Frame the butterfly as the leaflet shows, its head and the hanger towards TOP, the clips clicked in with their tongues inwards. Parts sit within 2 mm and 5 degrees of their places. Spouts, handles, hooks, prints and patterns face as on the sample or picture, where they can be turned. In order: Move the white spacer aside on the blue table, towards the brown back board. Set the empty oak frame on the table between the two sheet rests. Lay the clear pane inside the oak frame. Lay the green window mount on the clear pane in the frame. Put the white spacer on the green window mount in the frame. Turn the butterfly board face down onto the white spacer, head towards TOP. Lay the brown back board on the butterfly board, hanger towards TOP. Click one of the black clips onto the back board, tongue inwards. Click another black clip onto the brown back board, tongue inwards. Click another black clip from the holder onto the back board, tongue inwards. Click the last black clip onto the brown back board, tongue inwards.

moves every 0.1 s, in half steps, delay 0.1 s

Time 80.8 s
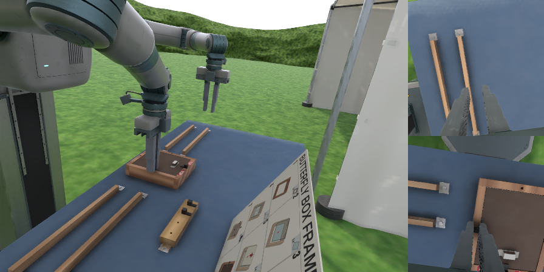C522 R471599416499600500532501595010e458494341 L513576507500600500595500468023e477507584

hold
R498500500
R498506500e502498504
Re502500504
R498502500500500498515
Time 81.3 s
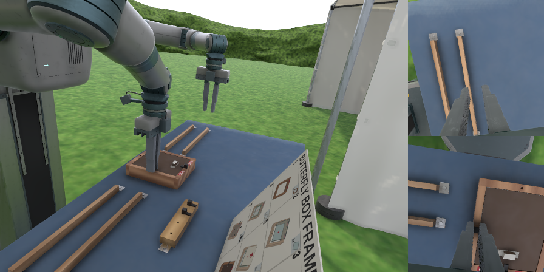C522 R471600416500600500532500595010e458494341 L513576507500600500595500468023e477507584

R496500500500500500500
hold
hold
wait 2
R498484498
R500468496500504500500
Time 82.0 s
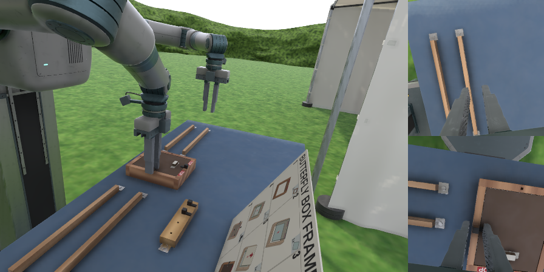C522 R471600416500600500532500595025e458494341 L513576507500600500595500468023e477507584

R506446488500516500500
R515438476500532500500
R527450455500560500500
R539472439500584500500
R550492423500604500500e465500447
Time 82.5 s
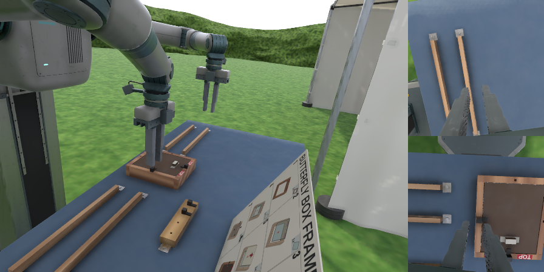C522 R473591413500600500546500589025e456488338 L513576507500600500595500468023e477507584

R556502413500616500500e465506449
R560504409500622498500e465506451
R560504409500624498500e467508455
R556504413498620498500
R554504415498612500500
